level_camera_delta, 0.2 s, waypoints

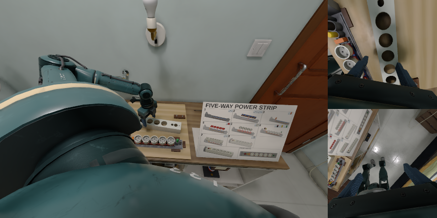R 381 163 4, 0 100 0, 68 0 -73, 110. L -87 509 422, 0 100 0, 55 0 84, 74. Base. Head 47 45. Camera 601, 0 70 71, 100 0 0

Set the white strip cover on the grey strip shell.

R500500500 L512509511500467500500 B500500500
